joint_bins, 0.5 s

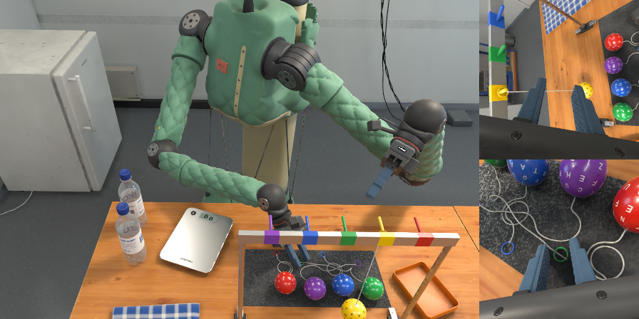R joints 53 -17 -82 85 -140 61 16, 497 590 18, 12 69 -71, 99 -17 0, 27. L joints -21 56 68 125 -97 90 -79, 469 713 362, 77 -9 -63, -64 -15 -76, 34. Torso joints 566. Camera 1118 856 962, -59 -48 -65, -64 76 1

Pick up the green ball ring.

128 128 128 128 127 127 128 45 128 128 128 128 128 128 128 79 128
